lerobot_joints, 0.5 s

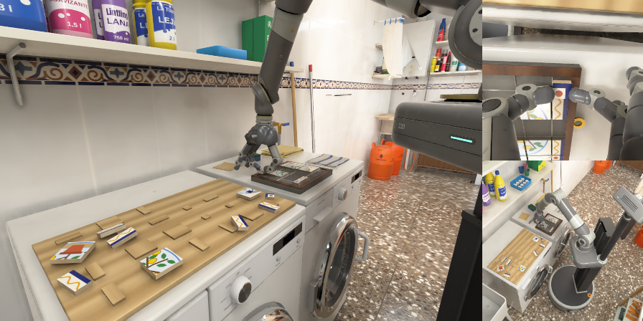R joints 47 51 -12 96 10 38 -42, 389 -482 45, 3 -2 -100, 78 -63 4, 19, tips 0 -23 158, 30 100 175, 0 19 160, -30 95 176. Torso joints 876. Base. Camera 425 402 324, 5 -96 -27, -100 -4 -1
{"j1.pos": 47.0, "j2.pos": 51.3, "j3.pos": -12.2, "j4.pos": 95.9, "j5.pos": 9.6, "j6.pos": 38.5, "j7.pos": -41.8, "grip.pos": 12, "thumb_x.pos": 0.0, "thumb_y.pos": -23.1, "thumb_z.pos": 158.1, "index_x.pos": 30.3, "index_y.pos": 99.9, "index_z.pos": 174.6, "middle_x.pos": 0.0, "middle_y.pos": 19.1, "middle_z.pos": 160.3, "ring_x.pos": -30.3, "ring_y.pos": 95.0, "ring_z.pos": 176.4, "t1.pos": 875.5, "forward.pos": 0.0, "left.pos": 0.0, "turn_left.pos": 0.0}

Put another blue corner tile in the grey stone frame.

{"j1.pos": 47.3, "j2.pos": 52.3, "j3.pos": -11.8, "j4.pos": 95.1, "j5.pos": 9.5, "j6.pos": 38.7, "j7.pos": -42.3, "grip.pos": 3, "thumb_x.pos": 0.0, "thumb_y.pos": -16.4, "thumb_z.pos": 154.9, "index_x.pos": 30.3, "index_y.pos": 99.7, "index_z.pos": 174.8, "middle_x.pos": 0.0, "middle_y.pos": 9.1, "middle_z.pos": 154.9, "ring_x.pos": -30.3, "ring_y.pos": 94.9, "ring_z.pos": 176.5, "t1.pos": 875.5, "forward.pos": 0.2, "left.pos": 0.0, "turn_left.pos": 0.0}
